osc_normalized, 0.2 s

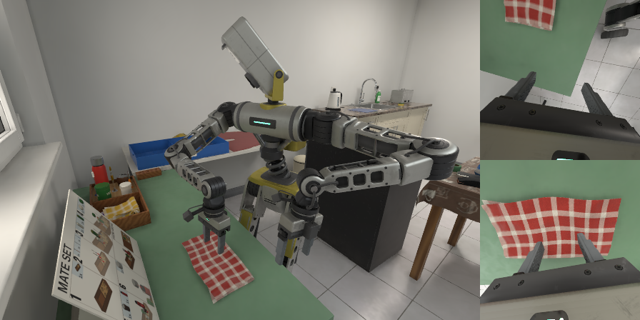R 401 13 58, 4 -3 -100, -13 -99 2, 66. L 356 275 132, 16 -6 -99, -93 33 -17, 90. Base. Camera 833 481 592, -73 -59 -35, -63 78 -1

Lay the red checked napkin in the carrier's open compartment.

[0.030, 0.019, -0.038, 0.032, 0.038, -0.179, -0.19, -0.010, 0.048, 0.017, 0.016, 0.017, -0.001, -0.65, 0.000, 0.000, 0.000]
